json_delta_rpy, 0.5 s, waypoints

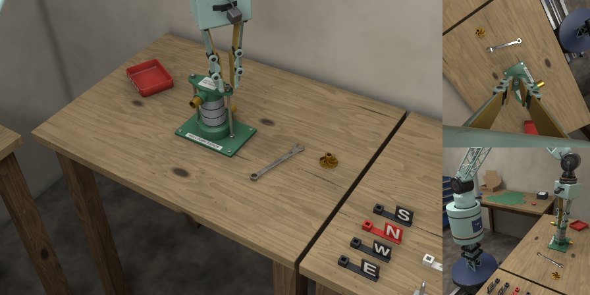R 860 -42 188, 0 0 -100, -79 62 0, 22. Camera -50 -753 997, 58 48 -66, 58 -81 -8

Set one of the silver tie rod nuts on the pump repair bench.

{"arm": {"position": {"x": -0.1, "y": 0.0, "z": 0.4}, "rotation": {"roll": 0.0, "pitch": 0.0, "yaw": -46.9}}}
